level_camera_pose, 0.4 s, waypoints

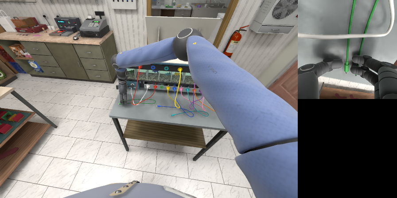R -212 701 633, -9 99 -14, 18 -12 -98, 20, tips 0 -23 158, 15 21 160, -15 19 159. Base. Camera 706, 0 73 68, 100 0 0
R447675408491599486518488402020t500500500i500500500m500500500 B500500500

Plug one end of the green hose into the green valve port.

R447676408492599487518488402016t500505500i500495500m500499503
